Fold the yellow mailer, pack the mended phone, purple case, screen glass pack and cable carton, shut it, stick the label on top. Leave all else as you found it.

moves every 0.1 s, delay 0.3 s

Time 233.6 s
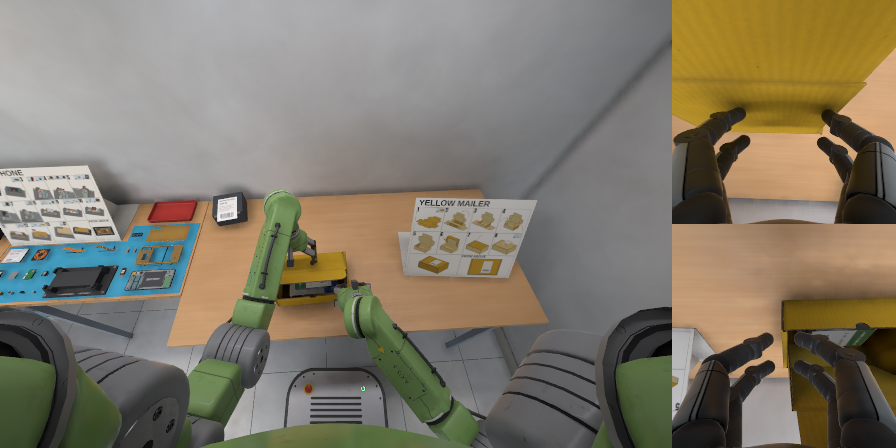C555 R514686315495586550401500490022t519481646i518519646m482519647r482481647e565642224 L469678339500600500400500490084t519549647i518449647m482451647r482550647e456630265 E500555

R508472498473501491500t500483500i500517500m500517500r500483500 L501522484
R498469497473501492500t500482500i500518500m500519500r500482500 L501526484
R493472497477501494500t500487500i500514500m500515500r500486500 L501525487i500500499
R494477498481501495500m500509500r500491500 L500521491i500500499
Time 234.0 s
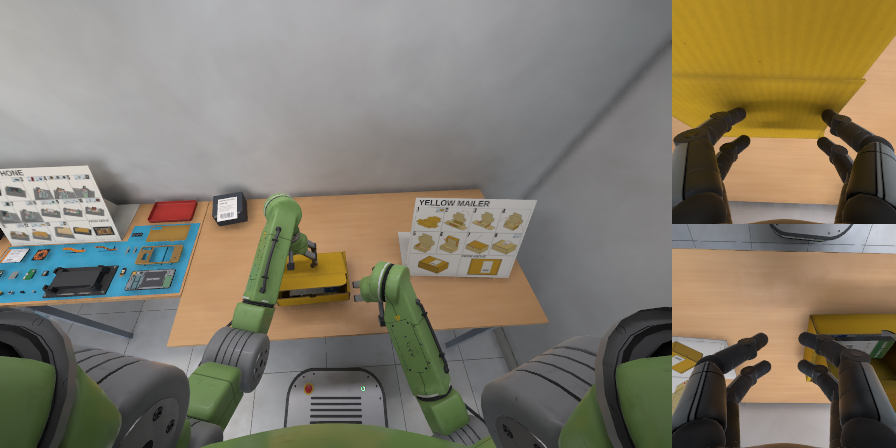C555 R528681314499597524401502489038t519473646i518527646m482526647r482474647e555642230 L469681337500600500400500490084t519549647i518449647m482451647r482550647e455631262 E500555

R497480497483501495500 L500518493i500501500
R499483496487500496500 L500508496
R500490497 L500488502e501500503
R500496499498500499500 L499471511t500505500i500496501m500495500r500505500e502496512
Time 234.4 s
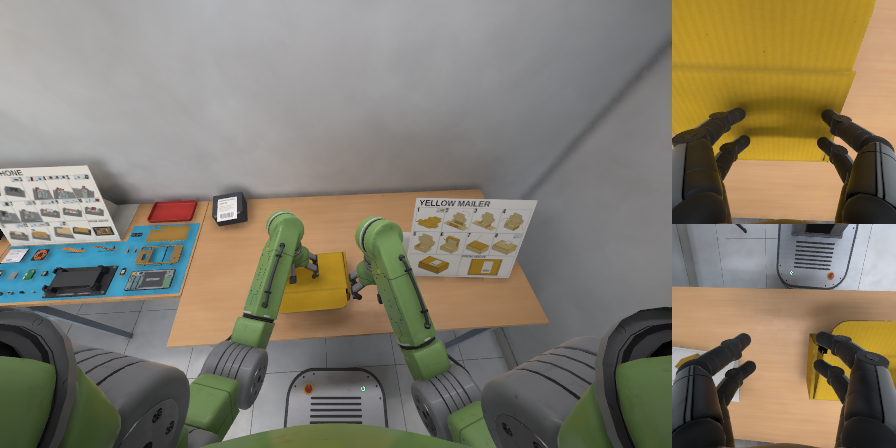C555 R527671312509599492401508489073t519455646i518544646m482545647r482456647e548629248 L470691332500600500400500490085t519549647i518449646m482451647r482550647e455635257 E500555

L499466520e503491521
L498475529500500498500i500495501
L497492542501500492500i500499500
L498509549501500489500
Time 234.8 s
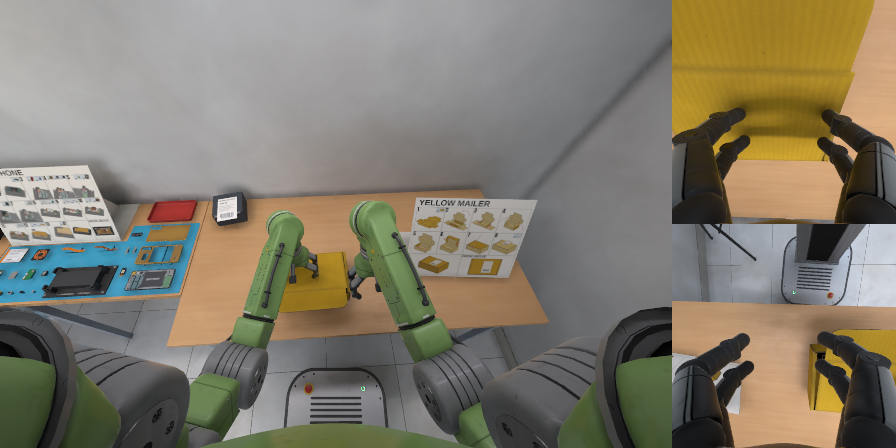C555 R527666311512597480401510488075t519455646i518545646m482546647r482454647e547616252 L470687334500600500400500490086t519550647i518448646m482450647r482550647e455635258 E500555

L500519549501500491500
L503524543502500495500
L504528534
L505530521
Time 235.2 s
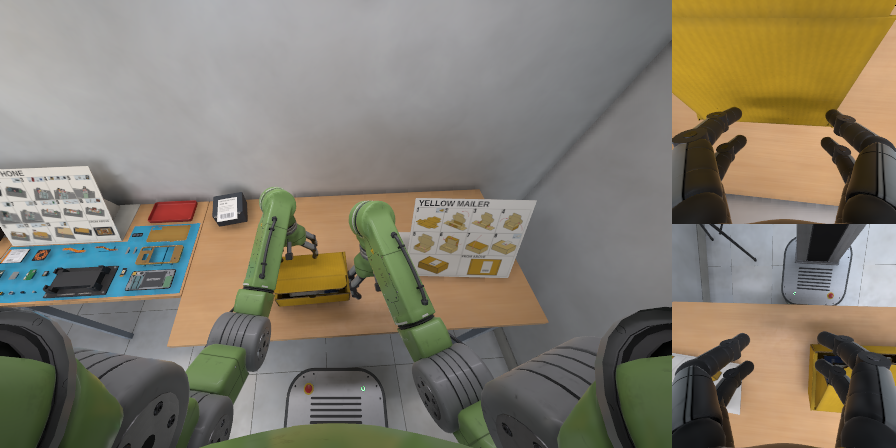C555 R527667311512597480401510488075t519455646i518545646m482546647r482454647e546617253 L469684349509600500401509490093t519554647i518445647m482446647r482554647e455631273 E500555

L504529508
R500500498 L503523500
L502512498
hold
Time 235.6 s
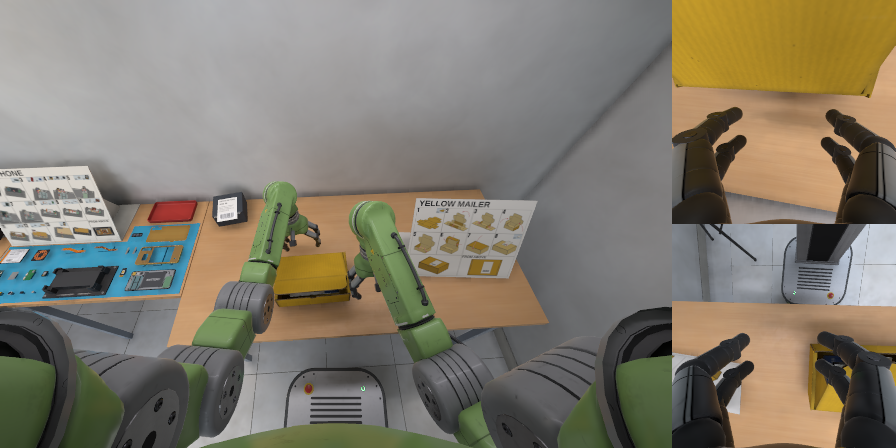C556 R527667311512597480401510488075t519455646i518545646m482546647r482454647e547617252 L470695364513599500401513491093t519554647i518445647m482446647r482554647e456629286 E500555

L500500499
hold
hold
hold
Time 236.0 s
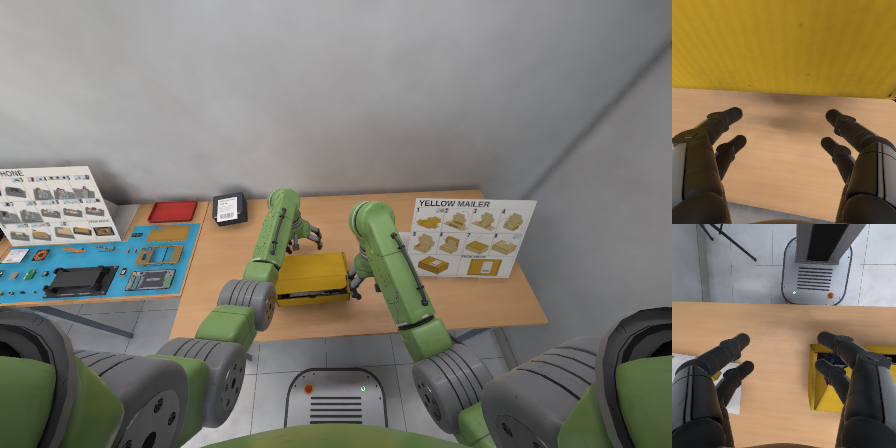C555 R527667311512597480401510488075t519455646i518545646m482546647r482454647e547617252 L471701364513599502401513491093t519554647i518445647m482446647r482554647e456630287 E500555

L500500499
hold
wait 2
R482499488497502505500 L500500495
R463499477493503509500 L501500491
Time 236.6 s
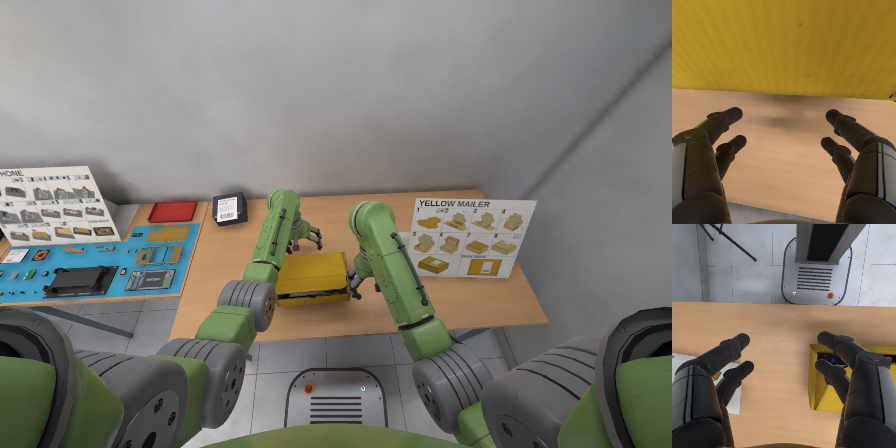C555 R527667311512597480401510488075t519455646i518545646m482546647r482454647e547617252 L471702364513599502401513491093t519554647i518445647m482446647r482554647e456630287 E500555

R454499472491503511500 L501500488
R454499474490504511500 L501500488
R458499481491503509500 L501500492
R463501490492502506500
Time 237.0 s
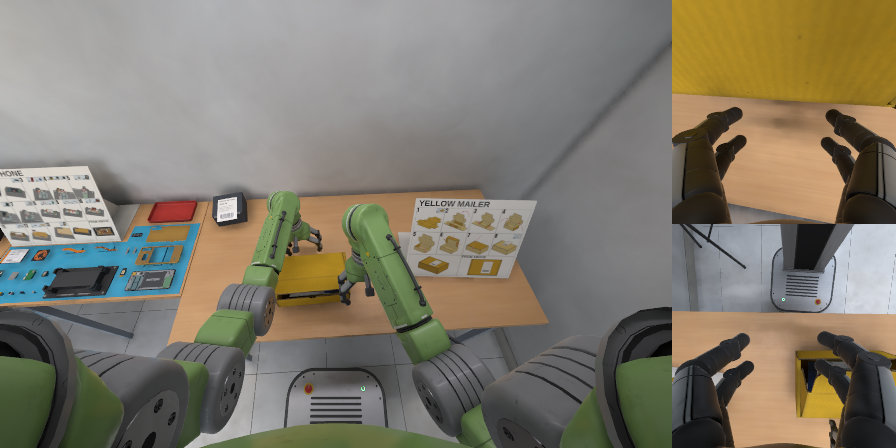C556 R517667305505596474401502490075t519454646i518545646m482546647r482454647e546616251 L471702362513599502401513491093t519554647i518445647m482446647r482554647e456631285 E500555

R468502499493501503500
R471503504494501501500
R473503506495500501500
R475504506496500501500e484499521
